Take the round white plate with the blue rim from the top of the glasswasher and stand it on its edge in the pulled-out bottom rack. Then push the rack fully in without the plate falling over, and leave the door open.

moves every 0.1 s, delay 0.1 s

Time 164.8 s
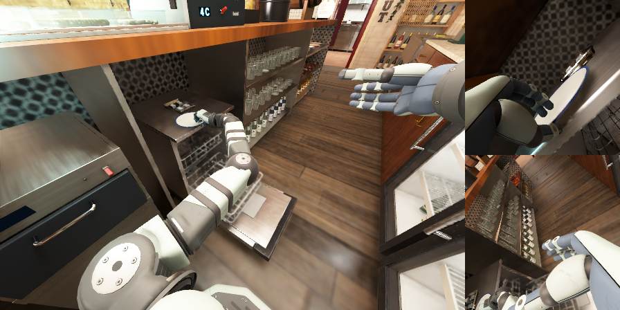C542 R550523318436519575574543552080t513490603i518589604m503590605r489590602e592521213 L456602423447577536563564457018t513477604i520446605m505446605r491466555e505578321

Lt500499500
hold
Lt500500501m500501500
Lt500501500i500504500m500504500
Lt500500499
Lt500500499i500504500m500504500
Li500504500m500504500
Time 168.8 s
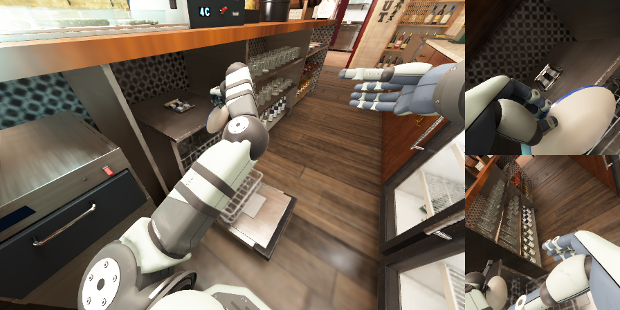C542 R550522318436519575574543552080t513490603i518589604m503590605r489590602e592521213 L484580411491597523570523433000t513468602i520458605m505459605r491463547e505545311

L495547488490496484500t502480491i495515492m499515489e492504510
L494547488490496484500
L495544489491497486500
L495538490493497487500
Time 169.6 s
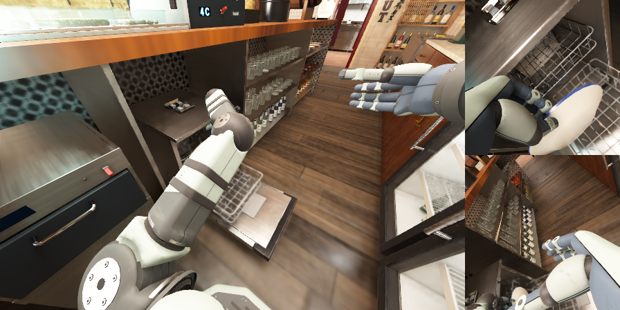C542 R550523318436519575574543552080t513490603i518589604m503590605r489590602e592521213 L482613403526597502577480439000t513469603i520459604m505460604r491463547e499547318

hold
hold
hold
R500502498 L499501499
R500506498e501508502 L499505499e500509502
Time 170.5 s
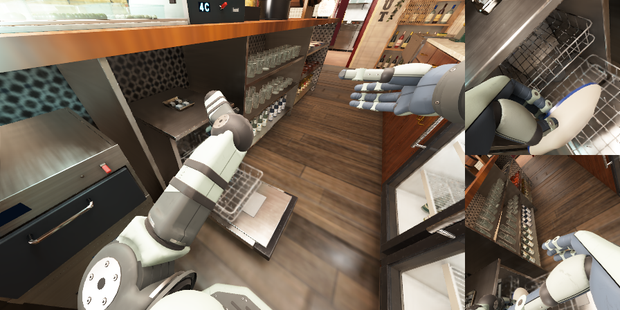C542 R550523318436519575574543552080t513490603i518589604m503590605r489590602e592523213 L482614403527596502577480439000t513469603i520459604m505460604r491463547e499549318

R500525498e503524501 L500525498i496515491m499513490e500525502
R501525499e503524501 L500525499e500524502
R500522499e501522501 L500521499e499522501
R499520498e500521501 L500518499e499521501
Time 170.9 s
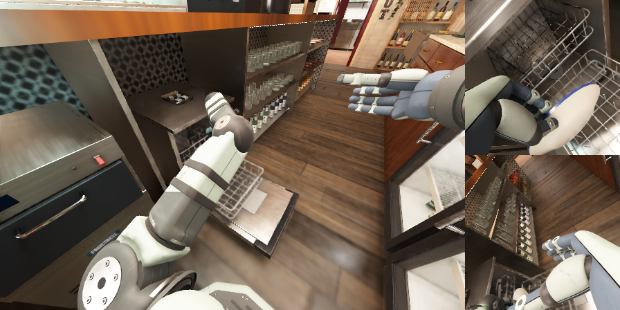C542 R550524318436519575574543552080t513490603i518589604m503590605r489590602e593522213 L482615403527596502577480439000t513469603i518460604m505460603r491463547e499549318

R499520498e500521501 L500518499i497515491m499512492e499521501
R500520499e501521501 L500520499e499522502
R500520499e500521501 L499519499e499521501
R500520499e500521501 L499519499e499521501
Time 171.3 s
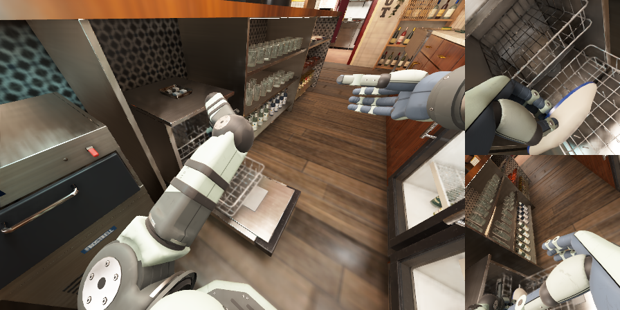C542 R550524318436519575574543552080t513490603i518589604m503590605r489590602e593523213 L482615403527596502577480439000t513469603i519460604m505460604r491463547e499550319

R499519499e500521501 L500518499e499521501
R500518499e500521501 L500518499e499521501
R500520499e501522501 L500519499e499522501
R500521498e501522501 L500520499e499522501
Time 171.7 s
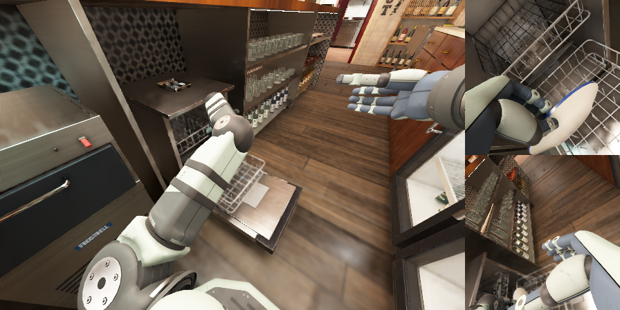C542 R550524318436519575574543552080t513490603i518589604m503590605r489590602e593523213 L482615403527596502577480439000t513469603i519460604m505460604r491463547e499550318

R500520499e500522501 L500519499e499522501
R500521499e501522501 L500520499e499523501
R499520499e500521501 L500519499e499522501
R500520499e500521501 L500519499e499521501
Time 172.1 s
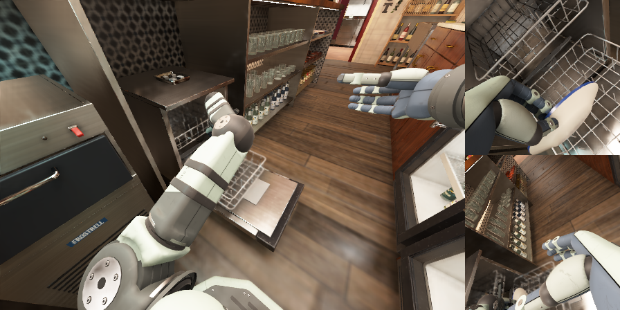C542 R550524318436519575574543552080t513490603i518589604m503590605r489590602e593523213 L482615403527596502577480439000t513469603i519460604m505460604r491463547e499550319

R500520498e501522501 L500519500e499521501
R500520498e501522501 L500519500e499521501
R500521499e500521501 L499520499e499522501
R499521499e500521501 L499519499e499522501
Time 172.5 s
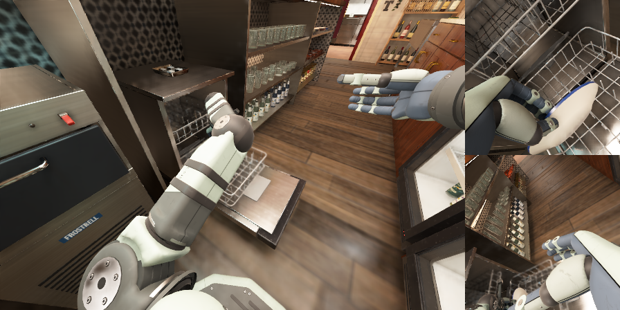C542 R550524318436519575574543552080t513490603i518589604m503590605r489590602e593523213 L482615403527596502577480439000t513469603i519460604m505460604r491463547e499550319

R499520499e500521501 L500519499e499522501
R500519499e500521501 L500518499e499521501
R500516499e499520501 L500516499e499520500
R500513499e498518501 L500512499e498517500
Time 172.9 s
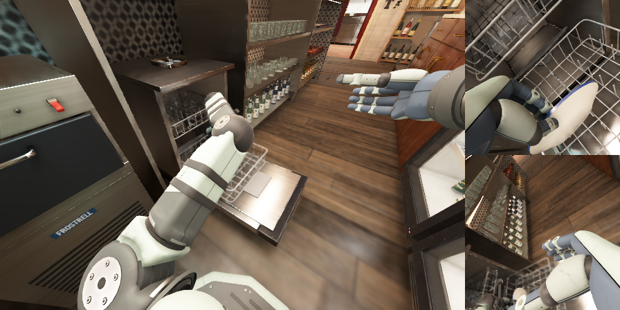C542 R550524318436519575574543552080t513490603i518589604m503590605r489590602e593523213 L482615403527596502577480439000t513469603i519460604m505460604r491463547e499550319

R500508499e499513501 L500507499e498512501
R500504499 L500503499
hold
hold
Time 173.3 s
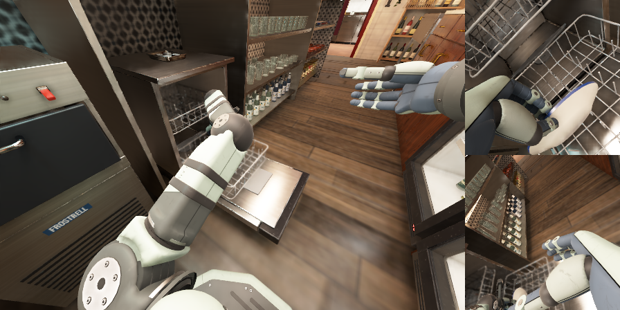C542 R550522318436519575574543552080t513490603i518589604m503590605r489590602e592521214 L482613403527596502577480439000t513469603i519460604m505460604r491463547e499548318

hold
hold
L503505505500502500500
L506511511500504500500
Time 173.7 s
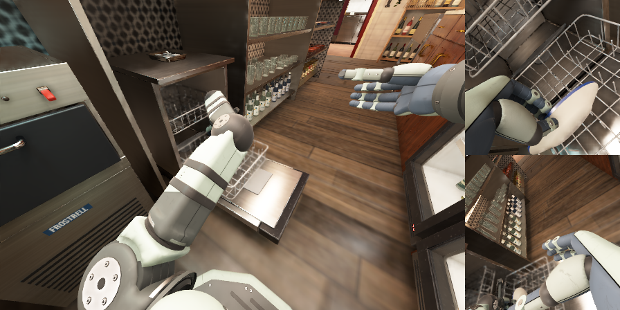C542 R550523318436519575574543552080t513490603i518589604m503590605r489590602e592521214 L482613403527596502577480439000t513469603i519460604m505460604r491463547e499549319

L508516513500505500500i496516490m499512492
L508516513500504500500
L506520509500503500500
L502524504
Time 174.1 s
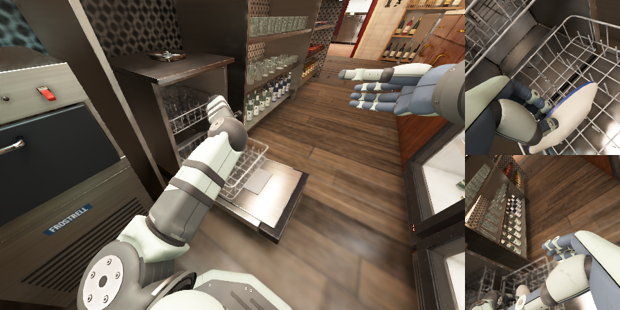C542 R550523318436519575574543552080t513490603i518589604m503590605r489590602e592521214 L486621409526596499573480434000t512470603i519460604m505460604r491463547e495554324

L501526501
L500526500
L500523499
L500518499
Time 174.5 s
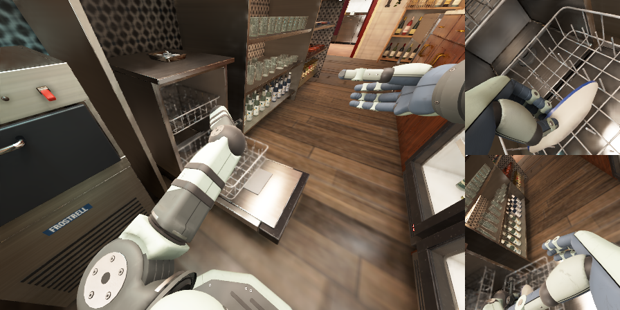C542 R550523318436519575574543552080t513490603i518589604m503590605r489590602e592521213 L486633409526596499572480434000t512470603i519460604m505460604r491463547e496561325

L500509499
L500502500
hold
hold
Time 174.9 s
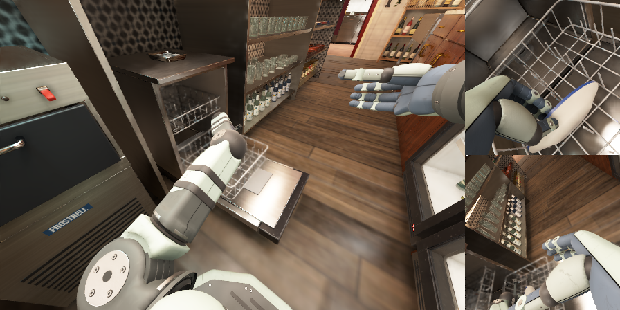C542 R550523318436519575574543552080t513490603i518589604m503590605r489590602e592521214 L486637409526596499572480434000t512470603i519460604m505460604r491463547e496562326

hold
L500501499
L500503499
L500504499
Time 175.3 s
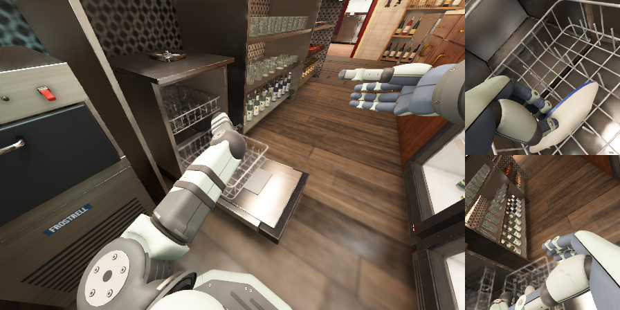C542 R550523318436519575574543552080t513490603i518589604m503590605r489590602e592521214 L486637409526596499572480434000t512470603i519460604m505460604r491463547e496563326

L500504499
L500498499
hold
hold
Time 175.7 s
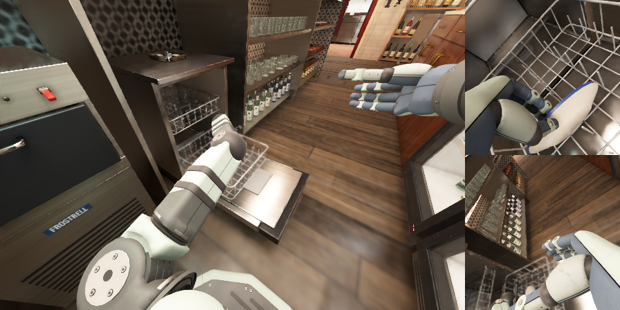C542 R550523318436519575574543552080t513490603i518589604m503590605r489590602e592522214 L486638409526596499572480434000t512470603i519460603m505460604r491463547e496563326

hold
hold
hold
L498494497
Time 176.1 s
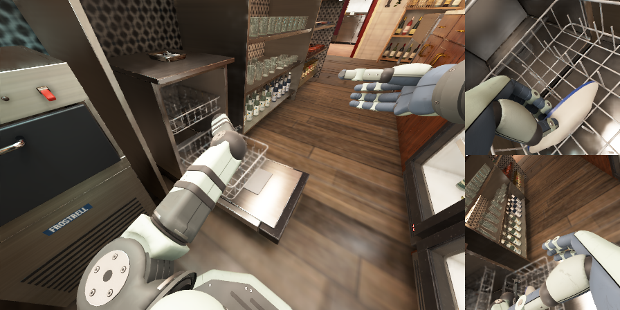C542 R550523318436519575574543552080t513490603i518589604m503590605r489590602e592521214 L486638409526596499572480434000t512470603i519460603m505460604r491463547e496563326

L495490494
L493491491
L491496488
L491498487
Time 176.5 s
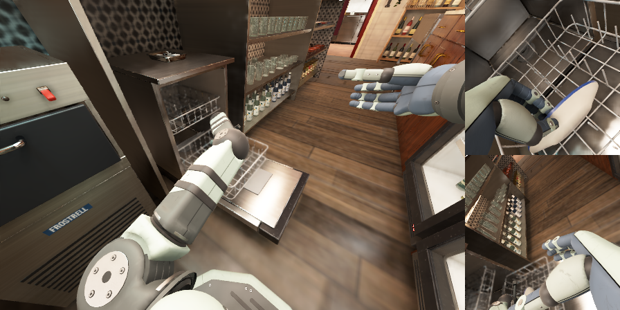C542 R550523318436519575574543552080t513490603i518589604m503590605r489590602e592521214 L483635405526596499572480434000t512470603i519460603m505460604r491463547e499560323

L491499487
L492501488
L493502491t502478491m499511493
L496501495
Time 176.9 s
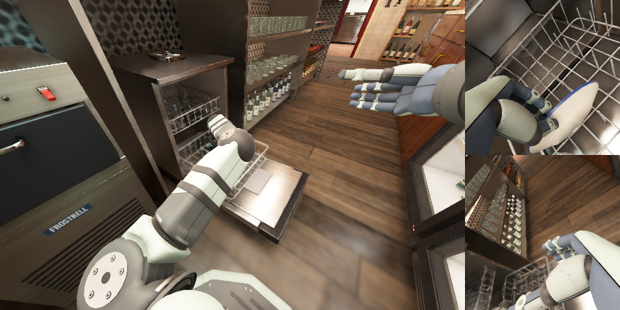C542 R550523318436519575574543552080t513490603i518589604m503590605r489590602e592521214 L480636401527596499572480434000t512470603i519460603m505460604r491463547e502559321

hold
hold
hold
L500500499
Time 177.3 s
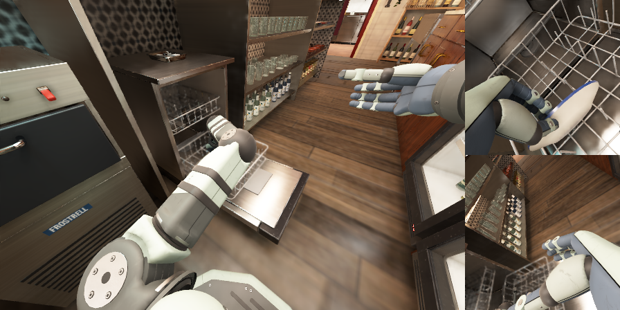C542 R550523318436519575574543552080t513490603i518589604m503590605r489590602e592521214 L480636401526596499572480434000t512470603i519461603m505460604r491463547e502559321

L500502499
L500503500
L500503500
L500503499
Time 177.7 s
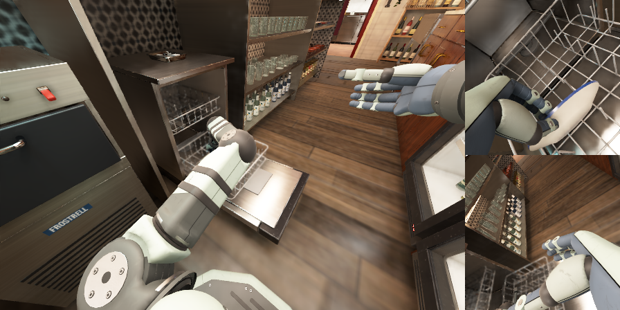C542 R550523318436519575574543552080t513490603i518589604m503590605r489590602e592521214 L480638401526596499572480434000t512470603i519461603m505460604r491463547e502560321

L500498499
hold
hold
hold
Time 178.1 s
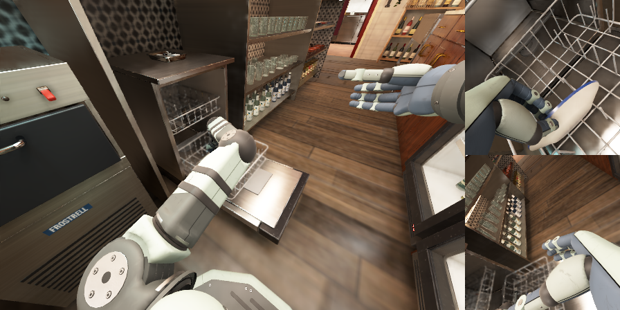C542 R550523318436519575574543552080t513490603i518589604m503590605r489590602e592521214 L480638401526596499572480434000t512470603i519461603m505460604r491463547e502560321

hold
hold
L500499499t503480492i497513492m499509494
L501499498t501492497i499506497m500504497
L502499498t500501500i500499500m500499500
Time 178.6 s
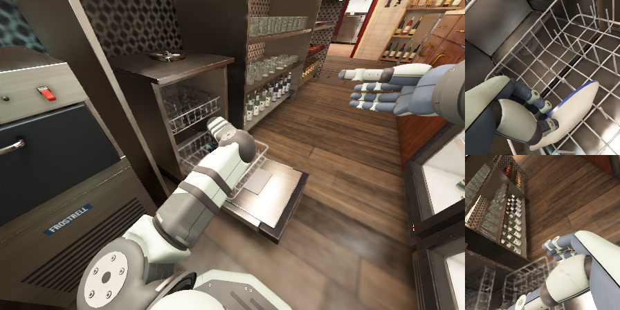C542 R550523318436519575574543552080t513490603i518589604m503590605r489590602e592521214 L480638401526596499572480434000t512470603i518461603m505460604r491463547e502560321

L502499498
L502499498t500501500
L502499498i500499500m500499500
L502499498t500502500i500498500m500498500
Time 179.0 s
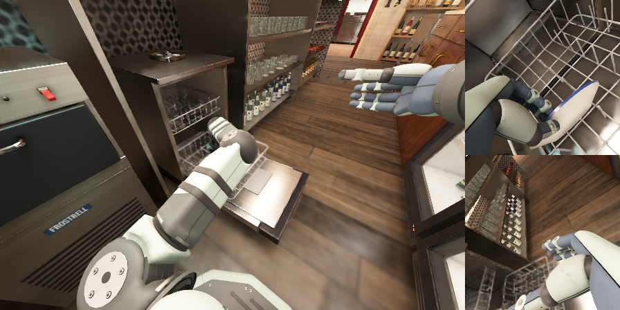C542 R550523318436519575574543552080t513490603i518589604m503590605r489590602e592522214 L481638400526596499572480434001t512473604i519459604m505458604r491463547e503559320

L502498498t500506500i500492500m500492500r500501502
L503491498t500510500i501487501m500486500r500502505
L504483496t501511501i501484502m500484501r500502505
L508474494t501511501i501484502m500485501r500502505
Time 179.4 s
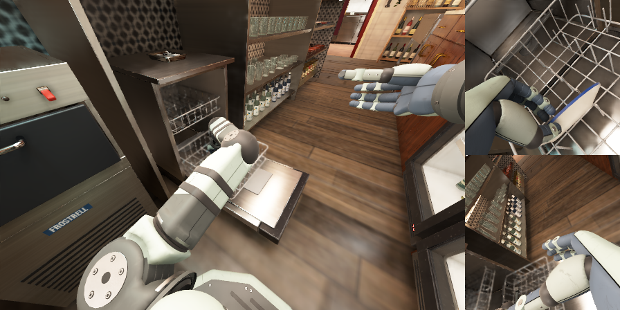C542 R550523318436519575574543552080t513490603i518589604m503590605r489590602e592521214 L482636399527596499572480434018t512480604i519449604m505448604r491465550e504557319

L515471490498500500500t500511501i500486501m500487501r500501504
L528479485496500499500t500511500i500487500m500488500
L540492480495500499500r500500502
L546500478494500499500t500503500m500495500e515500485
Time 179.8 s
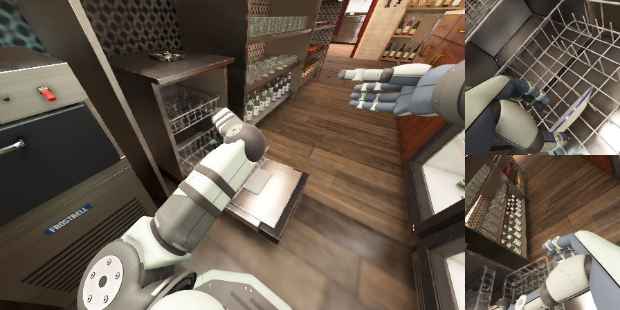C542 R550523318436519575574543552080t513490603i518589604m503590605r489590602e592522214 L494627393527596495572476435051t512494605i520430605m505430605r491466555e508551313

L547504477493500499500
L547506477493500498500t500498500
L547505477494500498500
L547505477494500498500
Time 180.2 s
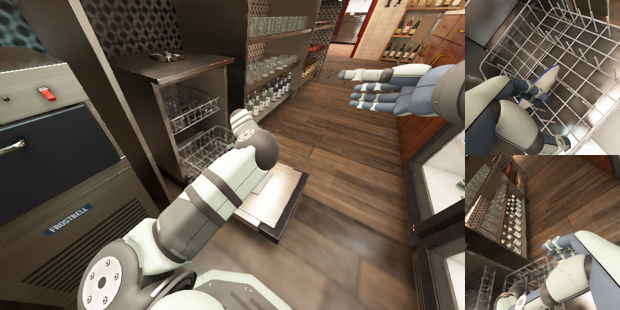C542 R550523318436519575574543552080t513490603i518589604m503590605r489590602e592522214 L514629383529595486571468438052t512493605i520429605m505428605r491466555e512551308

L546507478493500498500
L541517481493500498500
L533529485494500498500
L518537492495500499500
